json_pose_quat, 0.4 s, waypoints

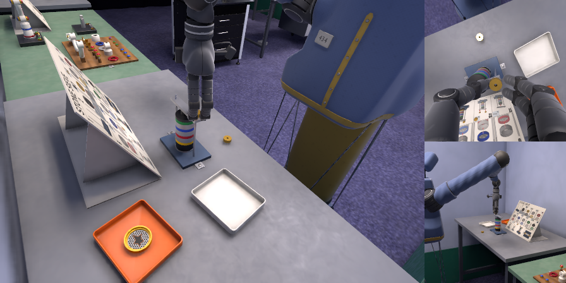R 679 -16 1002, -1 0 -100, 38 92 0, 30, tips 0 -27 177, 15 25 178, -15 25 178. Base. Camera 968 431 1347, -47 -60 -65, -82 56 8
{"arm": {"position": [0.679, -0.016, 1.002], "rotation": [0.004, -0.196, -0.981, 0.000], "gripper": 0.030, "thumb": [0.000, -0.027, 0.177], "index": [0.015, 0.025, 0.178], "middle": [-0.015, 0.025, 0.178]}, "base": [0.000, 0.000, 0.000]}

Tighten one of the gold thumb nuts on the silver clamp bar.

{"arm": {"position": [0.681, -0.015, 1.003], "rotation": [0.003, 0.192, -0.981, -0.002], "thumb": [0.000, -0.027, 0.176]}}
